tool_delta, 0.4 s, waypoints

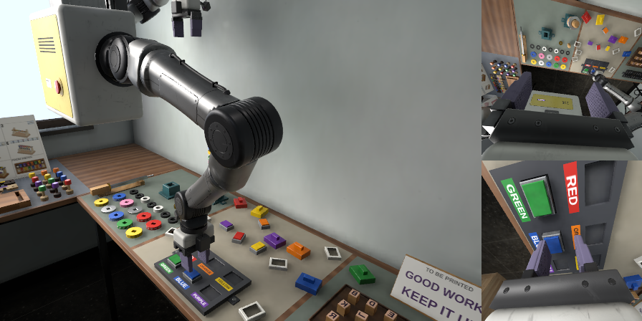R -112 532 686, 0 100 0, 73 0 69, 42. L -184 -55 1132, 0 100 0, 69 0 -73, 94. Base. Camera 583, 1 34 94, 100 -2 0

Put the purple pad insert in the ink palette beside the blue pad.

R582642485500500503506 L500500500
